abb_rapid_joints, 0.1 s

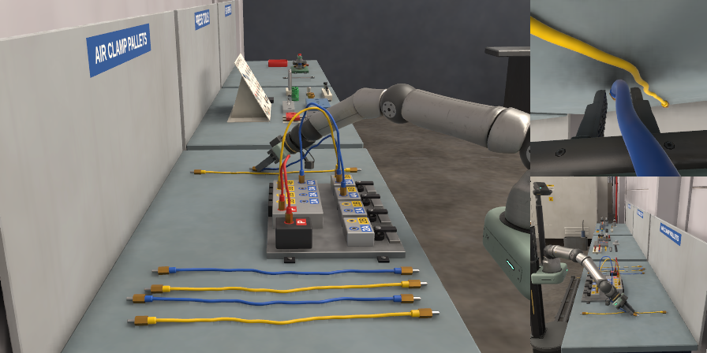R joints 46 77 -11 39 68 30 107, 662 -620 21, 72 -30 -62, 39 92 0, 25. Torso joints 482. Base. Camera 587 1189 552, 3 -95 -30, -100 -3 -2
MoveAbsJ [46.5,77.2,-11.4,38.9,68.4,29.6,106.7], vmax, fine, tool0;
g_MoveTo 25.5;
Set_torso [482.5];
Set_base [0.0,0.0,0.0];

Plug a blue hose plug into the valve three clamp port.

MoveAbsJ [46.5,77.5,-11.5,38.5,68.4,29.6,106.9], vmax, fine, tool0;
Set_base [-0.1,-0.1,0.0];
